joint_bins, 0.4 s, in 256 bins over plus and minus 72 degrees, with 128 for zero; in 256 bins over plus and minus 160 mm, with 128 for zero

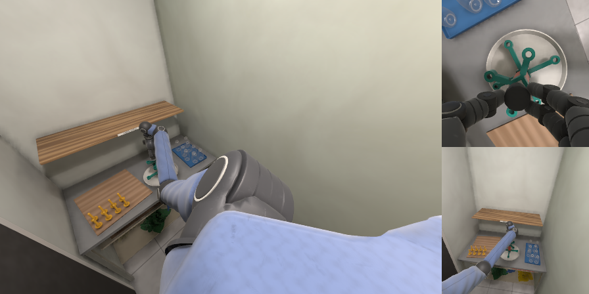R joints 38 20 51 70 -64 -109 -113, 759 -814 1011, 11 -12 -99, -50 85 -16, 28, tips 0 -25 176, 15 26 178, -15 25 177. Torso joints 931. Base. Head -77 38. Camera 77 -94 1759, 18 -76 -62, -97 -23 0

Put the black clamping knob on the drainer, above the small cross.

132 131 128 119 131 125 127 22 128 128 128 128 128 128 128 128 128 128 128 128 128 128 128
